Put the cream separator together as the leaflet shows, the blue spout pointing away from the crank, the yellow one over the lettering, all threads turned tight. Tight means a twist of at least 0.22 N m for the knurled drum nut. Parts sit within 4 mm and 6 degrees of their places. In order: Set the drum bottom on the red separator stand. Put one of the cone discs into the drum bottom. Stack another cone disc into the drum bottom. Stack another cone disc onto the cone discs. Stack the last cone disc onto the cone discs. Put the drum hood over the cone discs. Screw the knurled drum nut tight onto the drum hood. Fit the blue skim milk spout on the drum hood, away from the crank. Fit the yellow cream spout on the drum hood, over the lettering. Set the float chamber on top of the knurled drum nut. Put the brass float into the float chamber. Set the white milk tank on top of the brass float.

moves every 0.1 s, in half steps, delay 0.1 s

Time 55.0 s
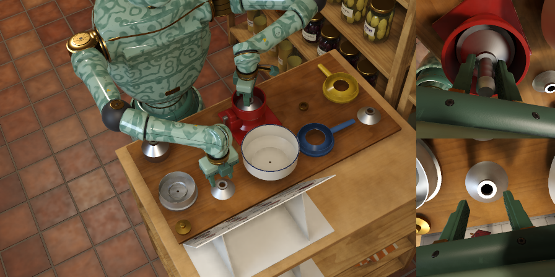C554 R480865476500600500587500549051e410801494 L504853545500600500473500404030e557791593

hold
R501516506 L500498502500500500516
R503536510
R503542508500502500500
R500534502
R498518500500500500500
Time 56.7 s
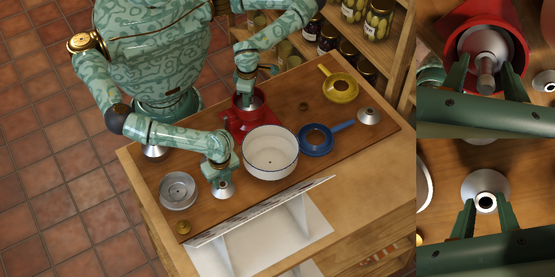C554 R481872478500600500588500548031e411806494 L504852545500600500473500404046e557790593

R500428504 L520448502
R505404513 L557460502
R509390527 L591478502
R518400556 L613502502
R527418582 L623520501
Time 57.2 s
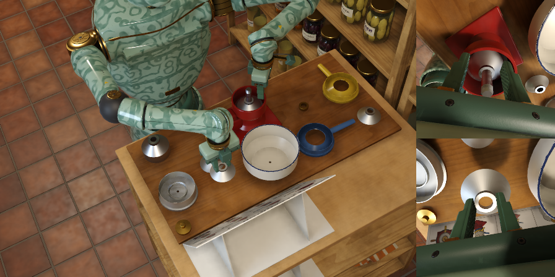C554 R483847484500600500588500548031e411789496 L522843545499600500473500404046e560789606

R533436597 L627528500
R536448607 L627530502500500498504
R536454609e536476532 L627530502
R536454609e540482536 L627530502
R536454609 L627528500
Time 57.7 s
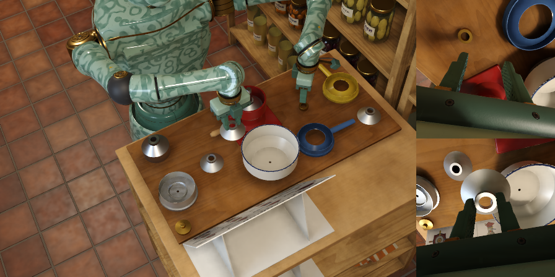C554 R492832512500600499588501548031e420781504 L557851545499600500473500404050e562797617

R536456611 L627530500
R536458611 L627530500500502496500
R534464607 L627530500
R528494590 L625530501
R521528568 L619530499
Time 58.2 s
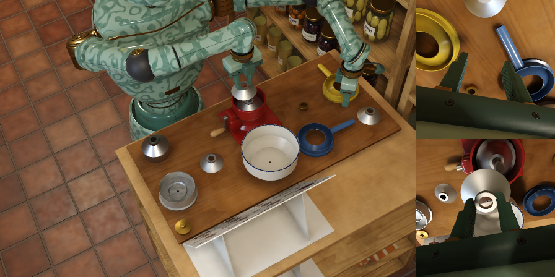C554 R501823539499600499588501548031e431775517 L588858545499600500472500404050e562801613

R512548537 L592532498
R505550513 L562530499
R500532504 L530518499
R498510502500500498500
hold
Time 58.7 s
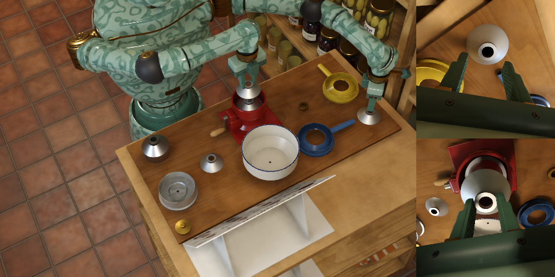C554 R503833546500600500588500548031e436781520 L606865545500600500472500404050e560806601

L500498500
hold
hold
R498498500
R498498498
R498498498
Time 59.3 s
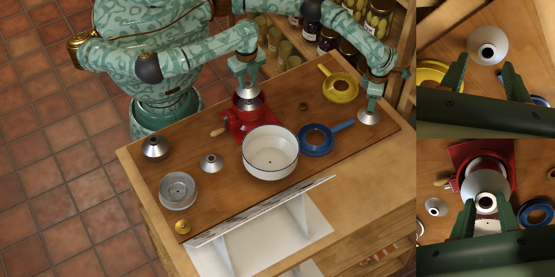C554 R503833546500600500588500548030e436781519 L606865545501600500472500404050e560806601

hold
hold
R498514502
R500530502
R500536500
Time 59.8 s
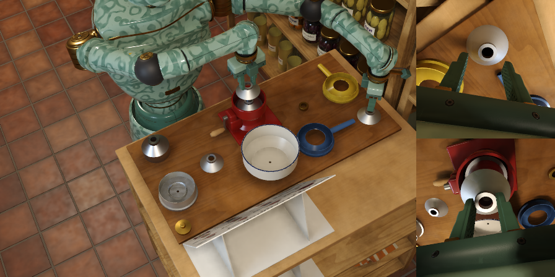C554 R503836546500600500588500548031e436783519 L606865545501600500472500404050e560806601

R498538500
R498546502
R500552502
R498544500
R498530500
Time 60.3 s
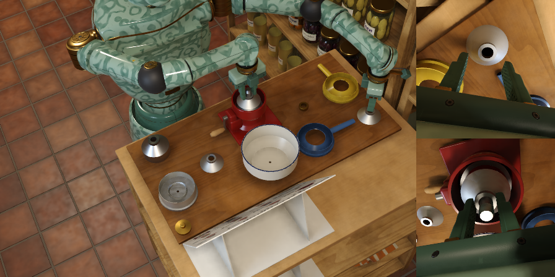C554 R503848546500600500588500548031e436789517 L606865545501600500472500404050e560806601

R498516500
hold
hold
hold
R498500500500500502516 L500518496502498502500
L499538494
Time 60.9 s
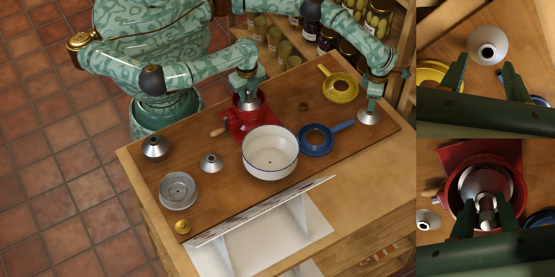C554 R503851546501600500588500548031e437791517 L606865545500600500472500404050e560806599

L500544496
L498534498
L498518502
hold
L500500502
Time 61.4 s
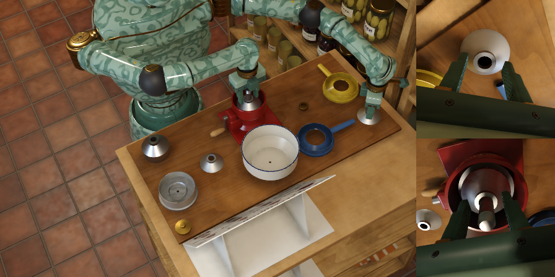C554 R503851546500600500588500548047e437791517 L606874544500600501473501404050e559810597

L500498500500500500460
L498498500500500500460
L498498500500500500460
L500500502500500500490
L500500500500500500490
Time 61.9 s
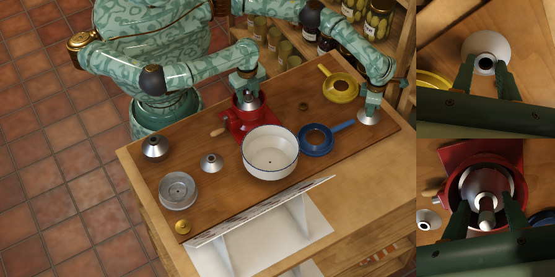C554 R503851546500600500588500548047e437791517 L606874544500600501473501404030e559810597

L500500500500500500490
hold
hold
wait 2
R500488500e500500500 L498488502
R500474500 L496474502
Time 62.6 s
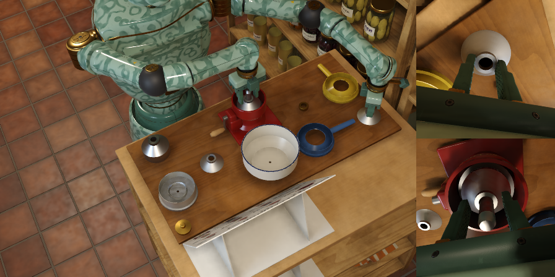C554 R503851546500600500588500548047e437791517 L606874544499600501473501404030e559810597

R498460500500504498500 L488448501
R492444501500510498500 L474428499
R473430491500520500500 L446416500
R449424479500530500500 L420414501500500500500
R420446464500536500500 L400422501
